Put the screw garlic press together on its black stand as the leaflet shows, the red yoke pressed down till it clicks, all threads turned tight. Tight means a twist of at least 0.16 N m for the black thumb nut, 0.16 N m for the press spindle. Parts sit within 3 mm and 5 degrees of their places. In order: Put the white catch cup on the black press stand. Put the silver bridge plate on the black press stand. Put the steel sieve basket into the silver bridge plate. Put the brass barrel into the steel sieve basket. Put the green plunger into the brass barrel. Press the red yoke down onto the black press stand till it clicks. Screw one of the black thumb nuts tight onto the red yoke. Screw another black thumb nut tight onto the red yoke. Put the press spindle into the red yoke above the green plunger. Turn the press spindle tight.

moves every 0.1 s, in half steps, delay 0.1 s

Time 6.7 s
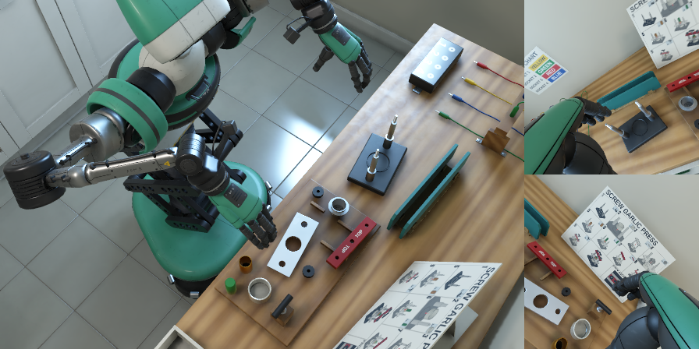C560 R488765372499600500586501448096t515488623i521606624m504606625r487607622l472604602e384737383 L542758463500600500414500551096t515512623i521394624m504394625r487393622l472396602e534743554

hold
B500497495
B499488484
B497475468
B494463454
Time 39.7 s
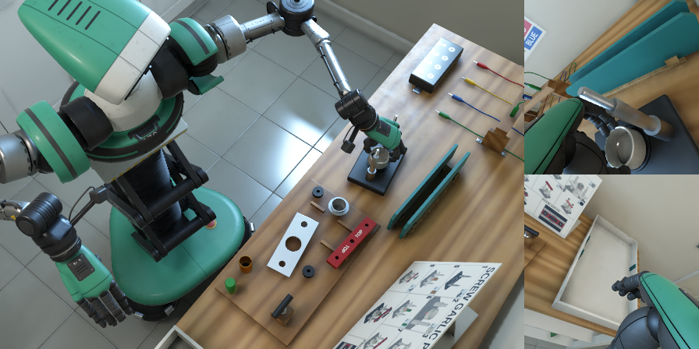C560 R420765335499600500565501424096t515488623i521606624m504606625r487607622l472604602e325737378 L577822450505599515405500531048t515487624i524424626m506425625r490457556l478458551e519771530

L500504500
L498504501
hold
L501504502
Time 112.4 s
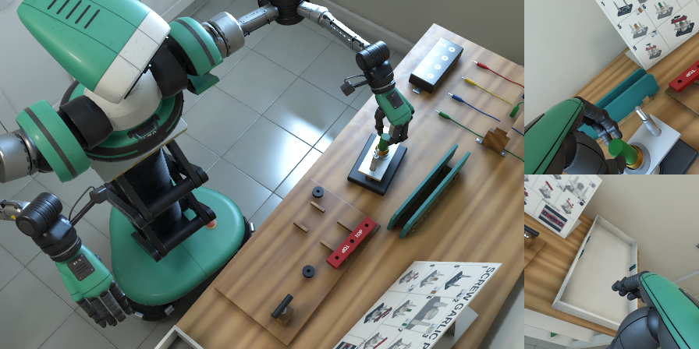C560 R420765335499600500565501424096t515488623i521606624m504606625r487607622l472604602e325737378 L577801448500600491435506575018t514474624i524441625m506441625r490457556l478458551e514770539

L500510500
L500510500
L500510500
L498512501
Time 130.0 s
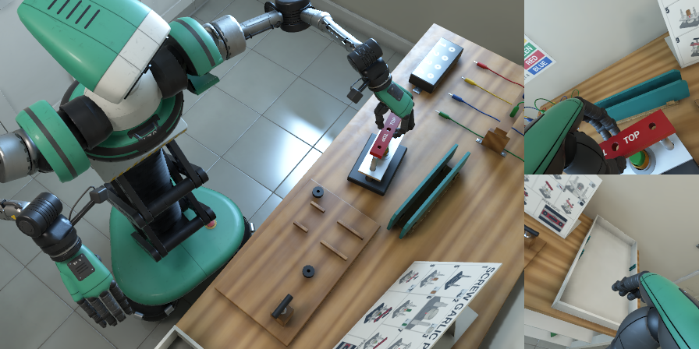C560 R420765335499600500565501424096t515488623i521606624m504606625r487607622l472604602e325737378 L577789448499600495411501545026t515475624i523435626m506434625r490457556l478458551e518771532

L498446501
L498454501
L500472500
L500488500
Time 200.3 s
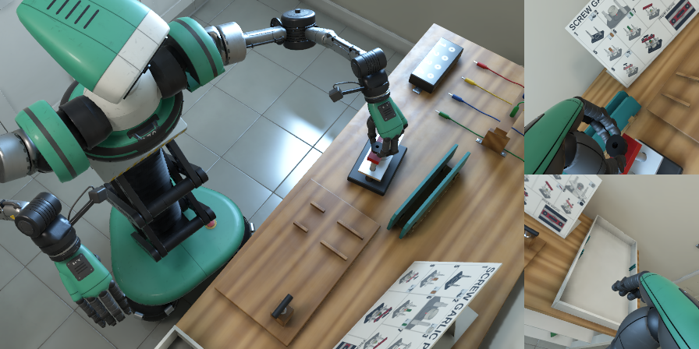C560 R420765335499600500565501424096t515488623i521606624m504606625r487607622l472604602e325737378 L568791435502600499449502586021t515473624i523436625m506438625r490458556l478458551e522781524

hold
hold
hold
L500494500
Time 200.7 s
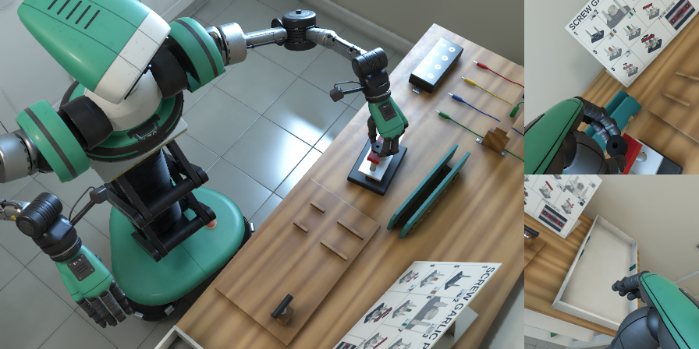C560 R420765335499600500565501424096t515488623i521606624m504606625r487607622l472604602e325737378 L568792435501600499449501586021t515473624i523436625m506438625r490458556l478458551e522781524

L500486500
hold
Lt500488497m500504499
hold
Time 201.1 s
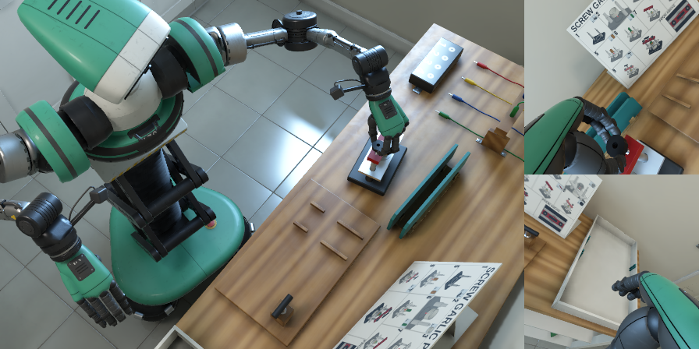C560 R420765335499600500565501424096t515488623i521606624m504606625r487607622l472604602e325737378 L568790435502600499449501586021t515473624i523436625m506438625r490458556l478458551e522781523

hold
hold
hold
L500502500
L501506502
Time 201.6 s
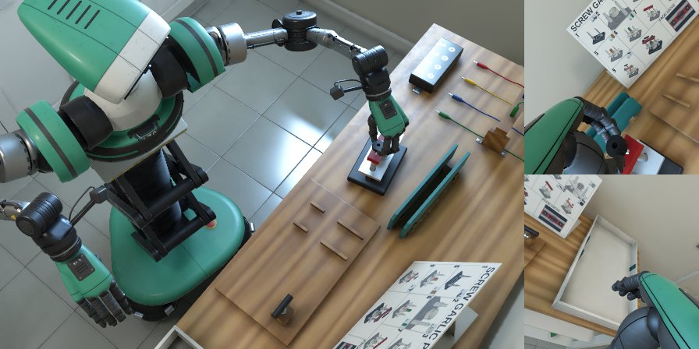C560 R420765335499600500565501424096t515488623i521606624m504606625r487607622l472604602e325737378 L568790435501600499449501586021t514473624i523436625m506437625r490458556l478458551e522781523

L501510502
L500510500
L500510500
L500510500
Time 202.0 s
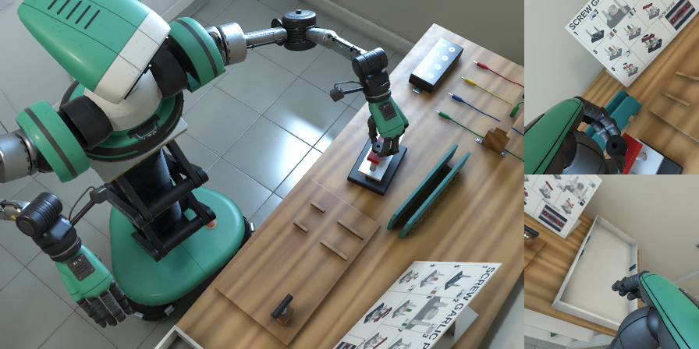C560 R420765335499600500565501424096t515488623i521606624m504606625r487607622l472604602e325737378 L569792435502600499449502586021t514473624i523436625m506437625r490458556l478458551e521781524

L500512500t503488497m500506497
L500496500
hold
hold
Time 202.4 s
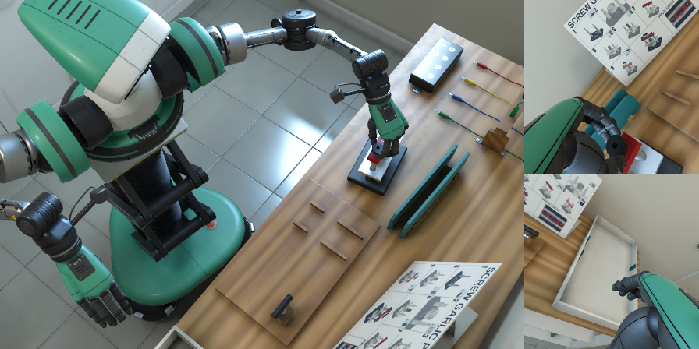C560 R421765335499600500565501424096t515488623i521606624m504606625r487607622l472604602e325737378 L569792435501600499449501586021t515473624i523436625m506438624r490458556l478458551e522781524

Lm500504498
hold
hold
hold
hold
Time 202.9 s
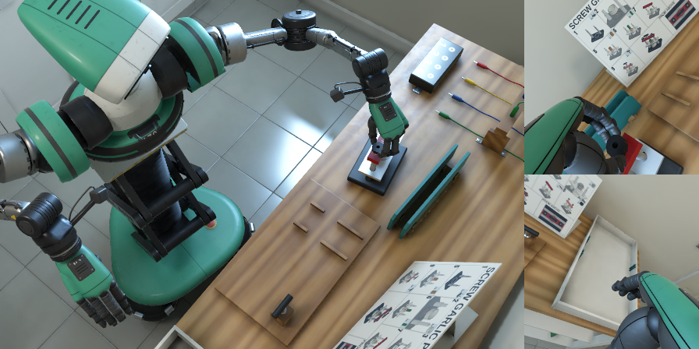C560 R420765335499600500565501424096t515488623i521606624m504606625r487607622l472604602e325737378 L569792435501600499449501586021t515473624i524436625m506438624r490458556l478458551e522781524

L500502500
L500504500
L498504501
L498504501
hold
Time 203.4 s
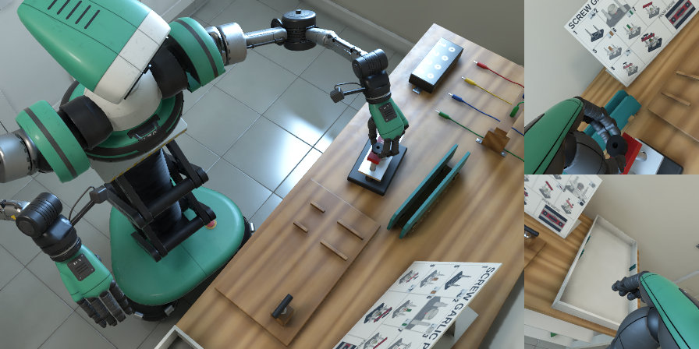C560 R420765335499600500565501424096t515488623i521606624m504606625r487607622l472604602e325737378 L569793435502600499449501586021t515473624i524436625m506437624r490458556l478458551e521781524

L499504498
L499504498
L498504501
L498502501
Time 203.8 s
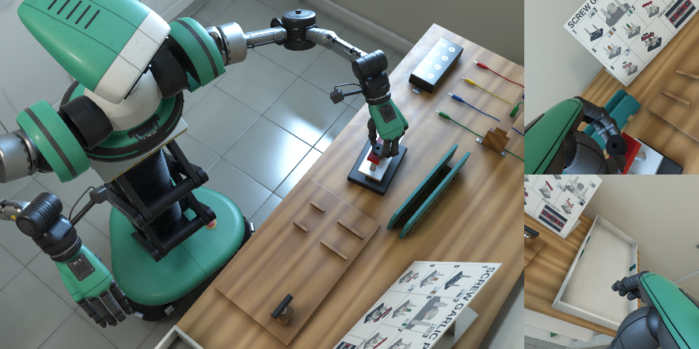C560 R420765335499600500565501424096t515488623i521606624m504606625r487607622l472604602e325737378 L569794435501600499449501586021t515473624i524436625m506437624r490458556l478458551e521781524

hold
L499502498
hold
L498502501
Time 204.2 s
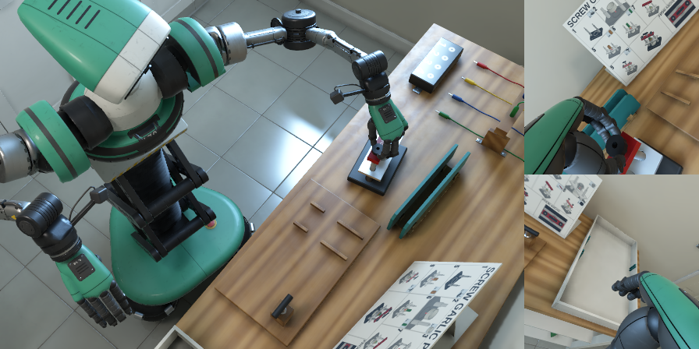C560 R421765335499600500565501424096t515488623i521606624m504606625r487607622l472604602e325737378 L569794435501600499449501586021t514473624i524436625m506437624r490458556l478458551e521781524

L497502499
hold
L497504499
hold
hold
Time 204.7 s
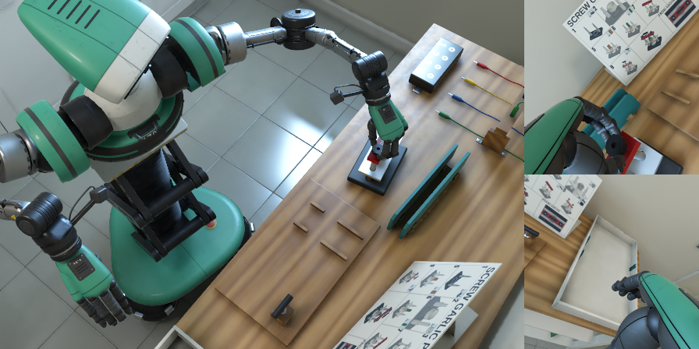C560 R420765335499600500565501424096t515488623i521606624m504606625r487607622l472604602e325737378 L569794435502600499449502586021t514472624i524436625m507437625r490458556l478458551e521781525

hold
L500502500
hold
L500504500
hold
L499500498
L497500499
hold
L498498501
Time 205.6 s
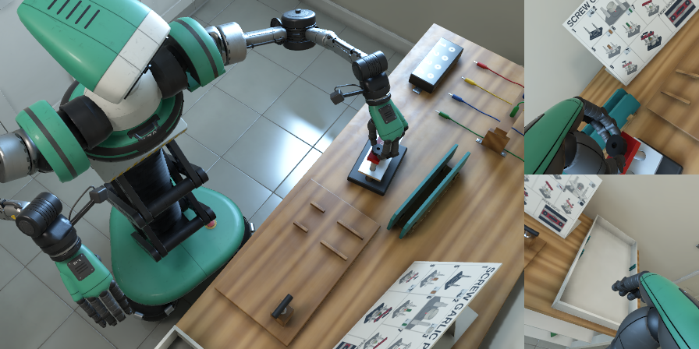C560 R420765335499600500565501424096t515488623i521606624m504606625r487607622l472604602e325737378 L569794435501600499449501586021t514472624i524436625m506437625r490458556l478458551e521781525

L500498500
hold
L500500500t504488497i499508498m499506499
L500502500
L500504500
hold
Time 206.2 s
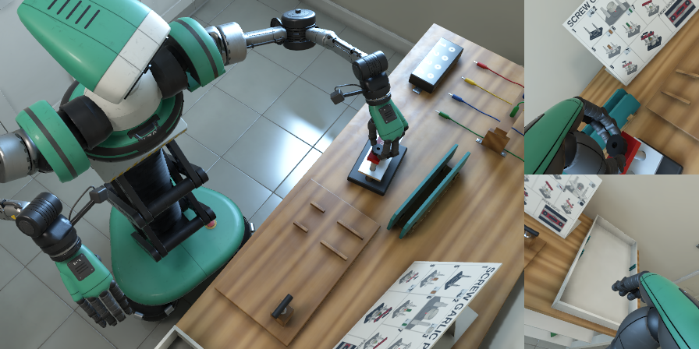C560 R420765335499600500565501424096t515488623i521606624m504606625r487607622l472604602e325737378 L569794435502600499449502586021t515473624i524436625m506438625r490458556l478458551e521781525

L498504501
L500502500
L502500499
L500500500
L498502501
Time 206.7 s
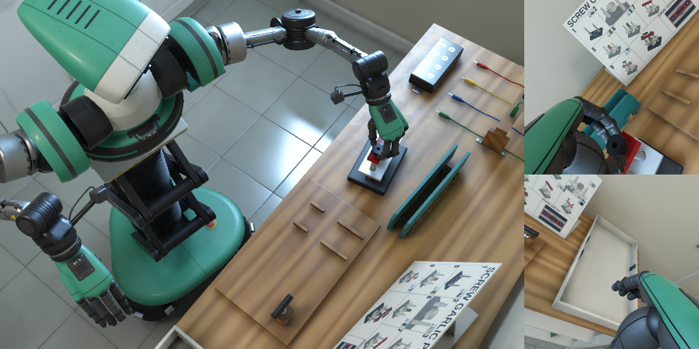C560 R420765335499600500565501424096t515488623i521606624m504606625r487607622l472604602e325737378 L569794435501600499449501586021t516473624i524436625m506438625r490458556l478458551e521781524

L498504501
hold
L498506501
L500504500t502488497
L498502496
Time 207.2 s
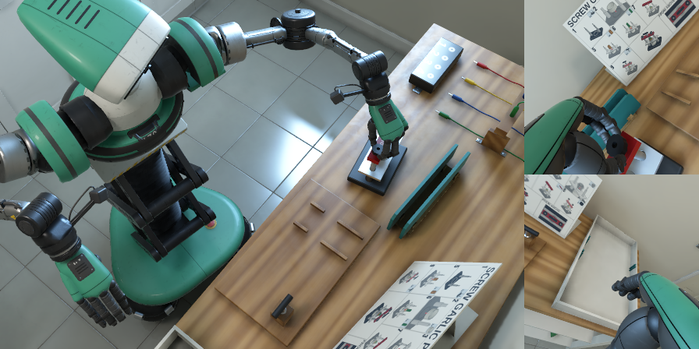C560 R420765335499600500565501424096t515488623i521606624m504606625r487607622l472604602e325737378 L569794435502600499449502586021t515473624i524436625m506438625r490458556l478458551e521781525

L497502499
hold
L500502500
hold
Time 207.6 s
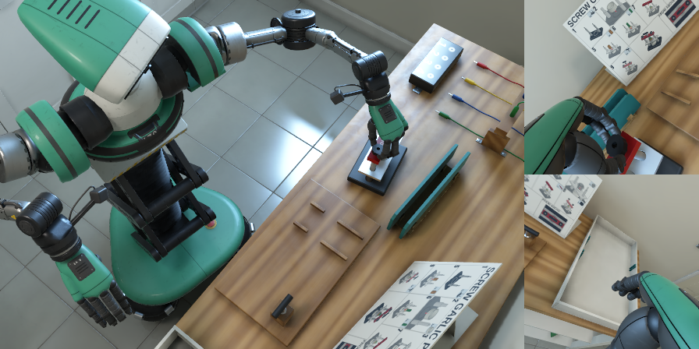C560 R420765335499600500565501424096t515488623i521606624m504606625r487607622l472604602e325737378 L569794435502600499449502586021t515473624i524436625m506438625r490458556l478458551e521781525

hold
L497502499
L495500498
L496500497
L495498498
L496496500
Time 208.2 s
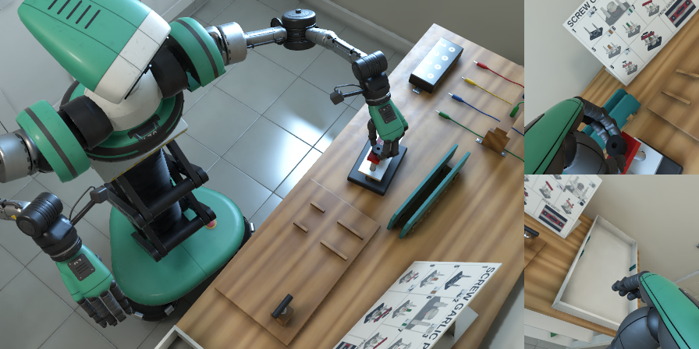C560 R421765335499600500565501424096t515488623i521606624m504606625r487607622l472604602e325737378 L569794435502600499449501586021t515473624i524436625m505438625r490458556l478458551e521781524

L496498502
L498500501
L498502501
hold
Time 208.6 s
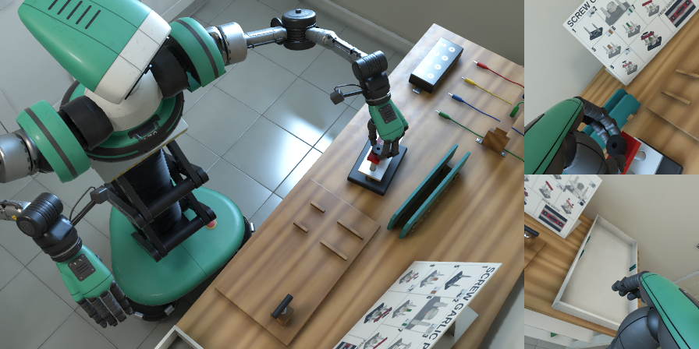C560 R421765335499600500565501424096t515488623i521606624m504606625r487607622l472604602e325737378 L569794435502600499449501586021t515473624i524436625m505438625r490458556l478458551e521781525

L498504501
L496504500
L494502501
L497500504
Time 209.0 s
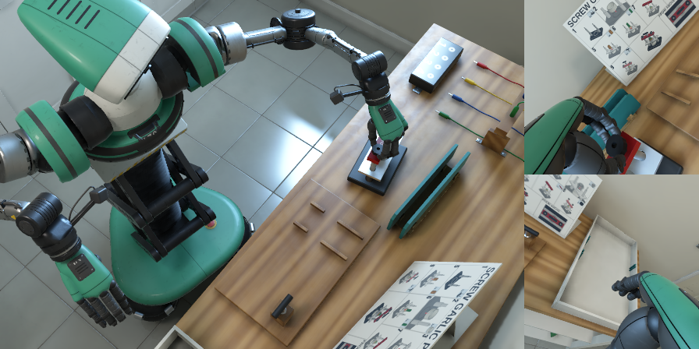C560 R421765335499600500565501424096t515488623i521606624m504606625r487607622l472604602e325737378 L569794435502600499449502586021t515473624i524436625m505438625r490458556l478458551e521781525

L499500503
L501500502t502489498m501506497
L501502502
hold
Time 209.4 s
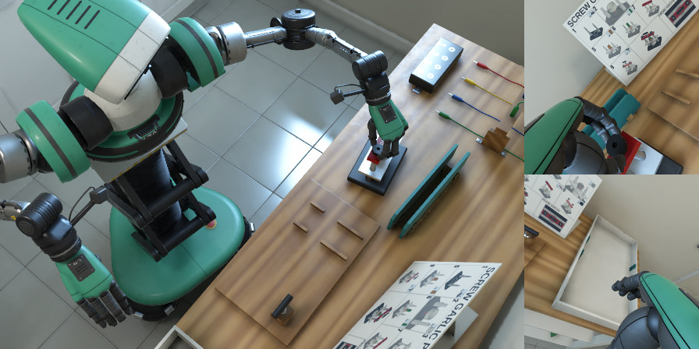C560 R420765335499600500565501424096t515488623i521606624m504606625r487607622l472604602e325737378 L569794435502600499449502586021t515472624i524435625m507438625r490458556l478458551e521781525

L499504503
L496504502
L495502504
L501500502
L503500501
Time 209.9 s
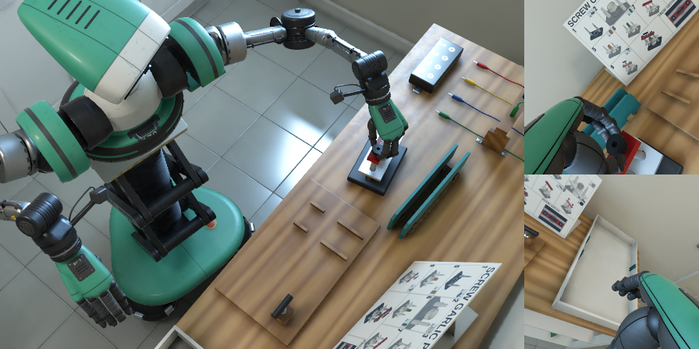C560 R421765335499600500565501424096t515488623i521606624m504606625r487607622l472604602e325737378 L569794435502600499449502586021t515472624i524435625m507437625r490458556l478458551e521781525

L503502501
hold
L501504502
hold
L502502504
L502500504
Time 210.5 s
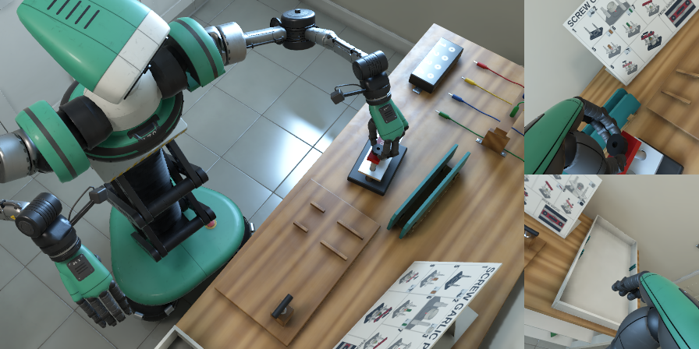C560 R420765335499600500565501424096t515488623i521606624m504606625r487607622l472604602e325737378 L569794435501600499449501586021t516472624i524435625m507437625r490458556l478458551e521781525

hold
L503498501
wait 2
L503500501499500498500t500489497i498509498m499505498
L501502502
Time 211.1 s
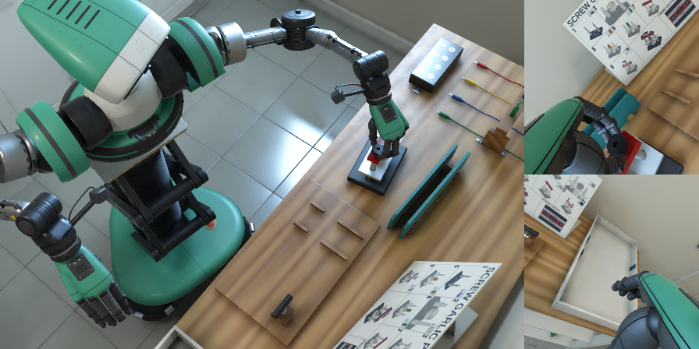C560 R420765335499600500565501424096t515488623i521606624m504606625r487607622l472604602e325737378 L569794435501600499449501586021t516472624i524435625m507438625r490458556l478458551e521781524

L501504502
L503504501
L505504502
L505502502
L504500500
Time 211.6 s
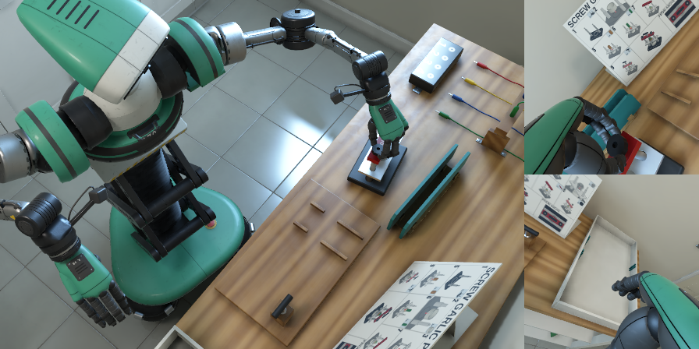C560 R420765335499600500565501424096t515488623i521606624m504606625r487607622l472604602e325737378 L569794435502600499449502586021t515473624i523436626m506438625r490458556l478458551e521781525

L502500499
L502502499
hold
L502504499
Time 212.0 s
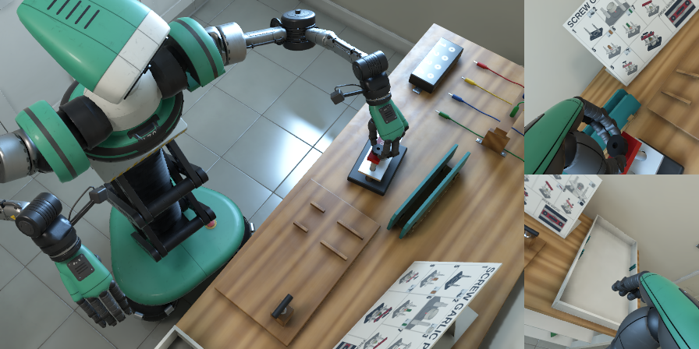C560 R420765335499600500565501424096t515488623i521606624m504606625r487607622l472604602e325737378 L569794435502600499449502586021t515473624i523436626m506438625r490458556l478458551e521781524

hold
L502502499
L501500497
L501502497
hold
L501504497
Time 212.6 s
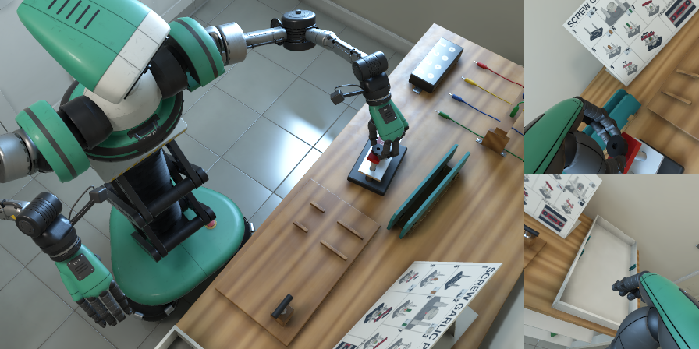C560 R420765335499600500565501424096t515488623i521606624m504606625r487607622l472604602e325737378 L569794435502600499449502586021t515474624i523437625m506439625r490458556l478458551e521781524

L500504500
L500506500
L500502496t500487497i499507498m501503499
L497502495
L499502498
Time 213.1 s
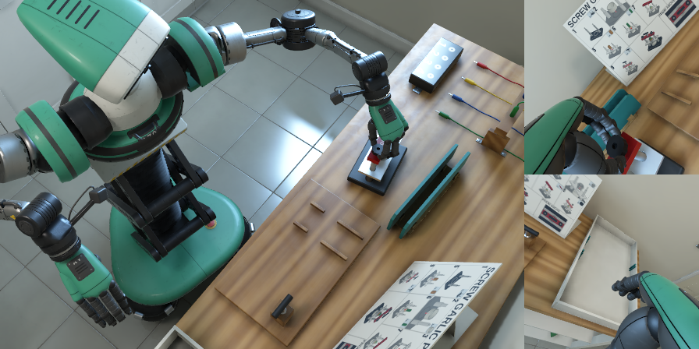C560 R420765335499600500565501424096t515488623i521606624m504606625r487607622l472604602e325737378 L569794435502600499449502586021t514474624i523437625m506439625r490458556l478458551e521782524

L498502501
hold
hold
L500504500
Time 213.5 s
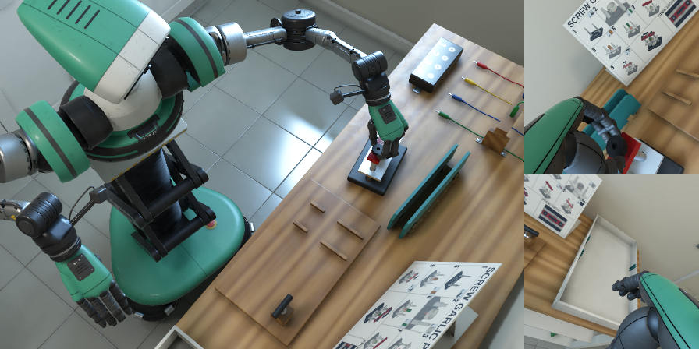C560 R420765335499600500565501424096t515488623i521606624m504606625r487607622l472604602e325737378 L569794435502600499449502586021t513474624i523437625m507438625r490458556l478458551e521781524

L499502498
L494500496t503487497
hold
L496498497
L495496498
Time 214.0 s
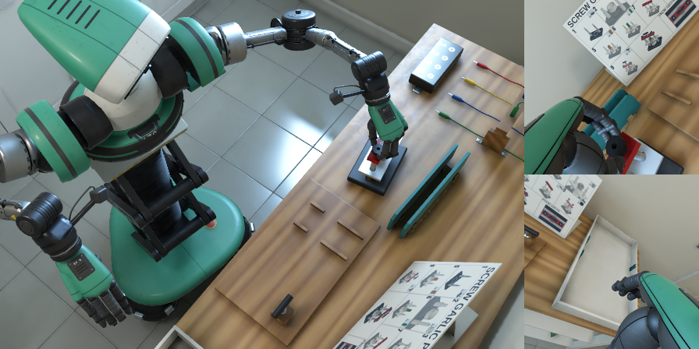C560 R421765335499600500565501424096t515488623i521606624m504606625r487607622l472604602e325737378 L569794435502600499449502586021t513473624i523437625m507438625r490458556l478458551e521781524

L495498498
L497500499
L497502499
Lt504487497m499505498
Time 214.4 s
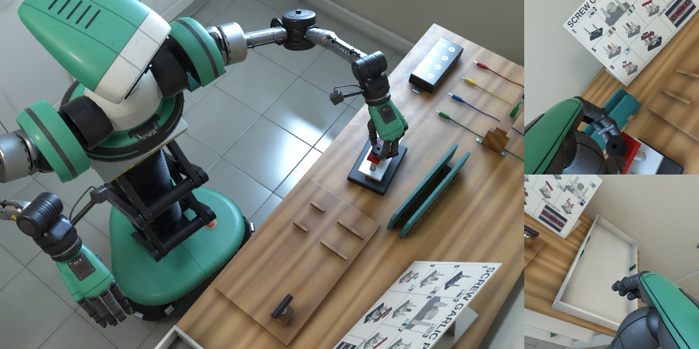C560 R420765335499600500565501424096t515488623i521606624m504606625r487607622l472604602e325737378 L569794435502600499449502586021t513473624i523437625m507437625r490458556l478458551e521781524

L497504499
L495504498
L493500499
L496498500
L498500501t506488497
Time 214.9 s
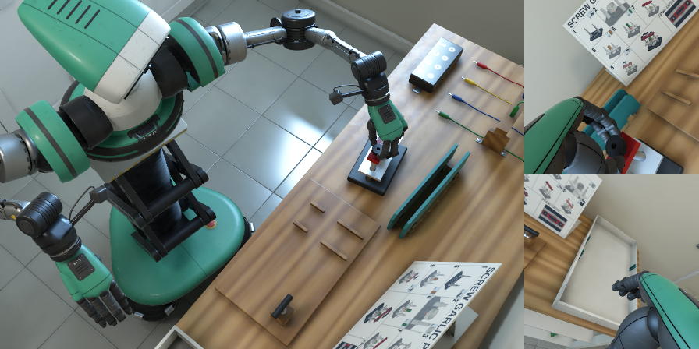C560 R421765335499600500565501424096t515488623i521606624m504606625r487607622l472604602e325737378 L569794435502600499449502586021t513473624i523436626m506437625r490458556l478458551e521781525

L498502501
hold
L497504499
hold
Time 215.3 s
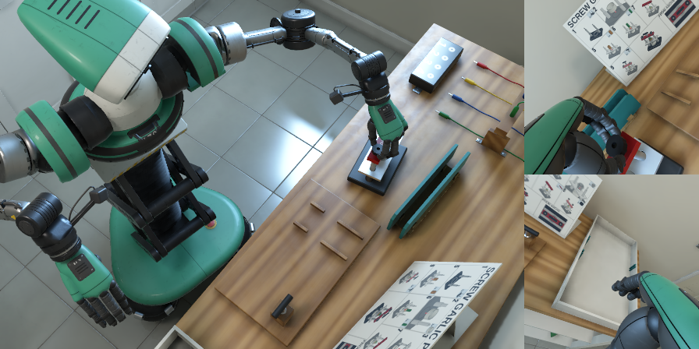C560 R420765335499600500565501424096t515488623i521606624m504606625r487607622l472604602e325737378 L569794435502600499449502586021t514473624i523436626m506437625r490458556l478458551e521781525

L496500502
L496500500
L498502501
hold
hold
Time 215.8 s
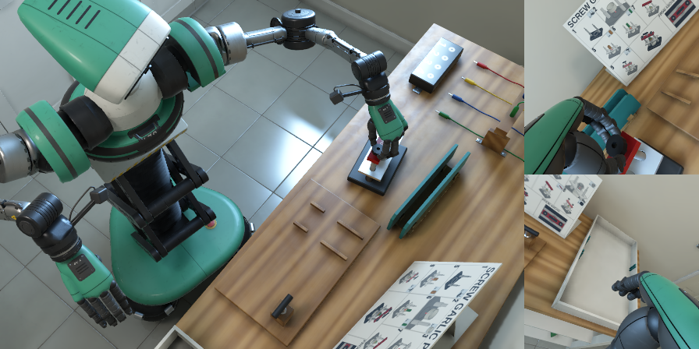C560 R421765335499600500565501424096t515488623i521606624m504606625r487607622l472604602e325737378 L569794435502600499449502586021t515472624i523436626m506437625r490458556l478458551e521781525

L500504500t503489498i499509497
L498502501
L496500502
hold
L498500501
L500502500
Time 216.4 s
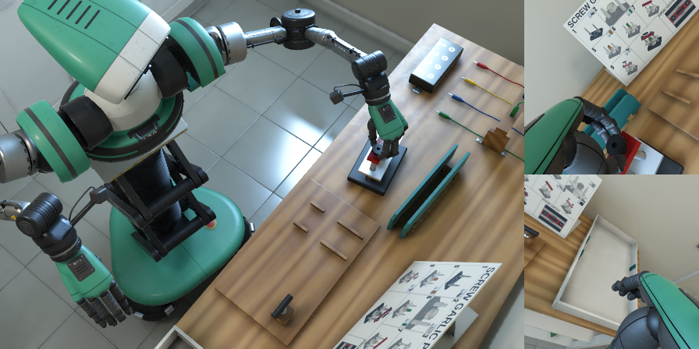C560 R421765335499600500565501424096t515488623i521606624m504606625r487607622l472604602e325737378 L569794435502600499449502586021t515472624i524436625m506437625r490458556l478458551e521781525

hold
L498504501
L499502503
L499500503
hold
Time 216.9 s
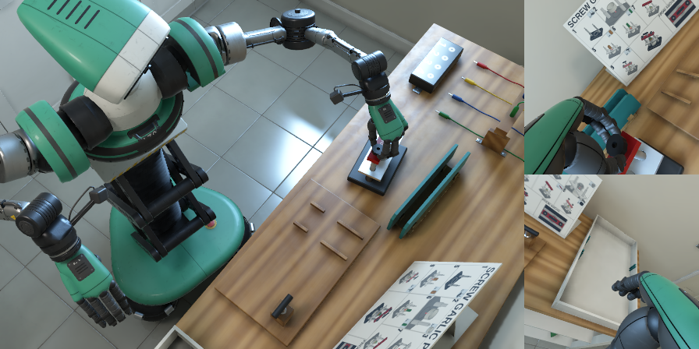C560 R420765335499600500565501424096t515488623i521606624m504606625r487607622l472604602e325737378 L569794435502600499449502586021t515472624i524436625m506437625r490458556l478458551e521781525

L501502502
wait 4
L502500504
hold
L501502502
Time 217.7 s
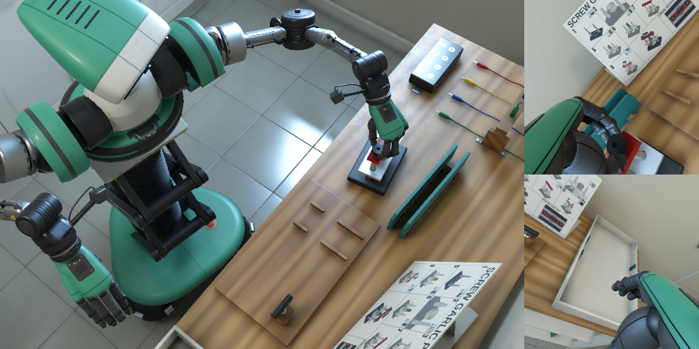C560 R420765335499600500565501424096t515488623i521606624m504606625r487607622l472604602e325737378 L569794435502600499449502586021t516472624i524435625m506438625r490458556l478458551e521781525

Lt501489497i498510497
L501504502
hold
L502500504
hold
L503502501
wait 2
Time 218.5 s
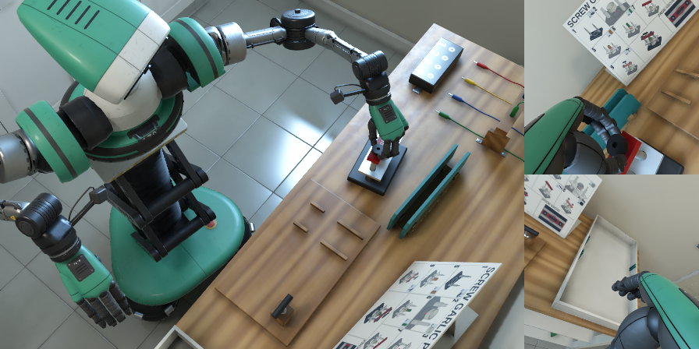C560 R420765335499600500565501424096t515488623i521606624m504606625r487607622l472604602e325737378 L569794435502600499449502586021t516473624i523436625m506438625r490458556l478458551e521781525

L501504502
L504502503
L504500503
L503500501
L503502501t500489497
hold
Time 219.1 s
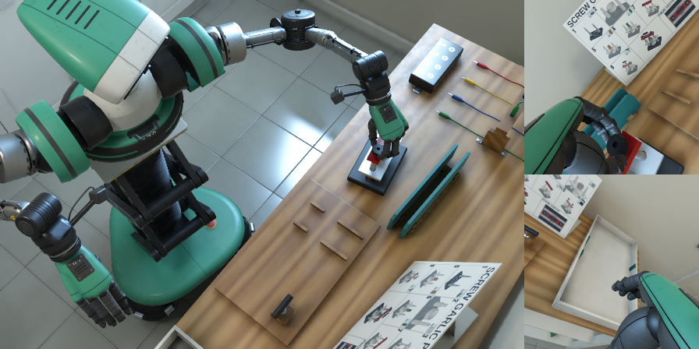C560 R420765335499600500565501424096t515488623i521606624m504606625r487607622l472604602e325737378 L569794435502600499449502586021t515473624i523436625m506438625r490458556l478458551e521781525

L502504499
hold
L503502501
L505500502
L504502500
L502502499t500488497i499508498m501503499
hold
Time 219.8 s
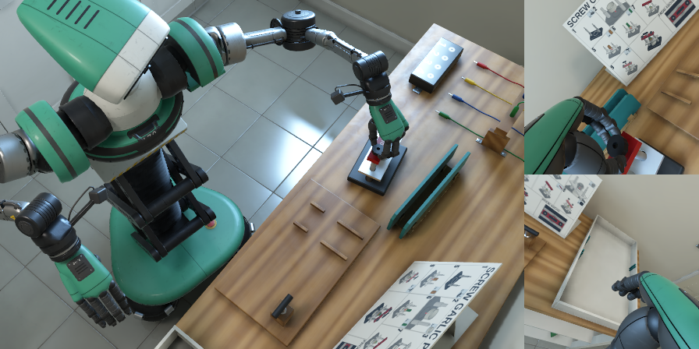C560 R420765335499600500565501424096t515488623i521606624m504606625r487607622l472604602e325737378 L569794435502600499449502586021t515474624i523437625m506439625r490458556l478458551e521782524

L503504501
hold
L504502498
L504500498
L502502499
hold
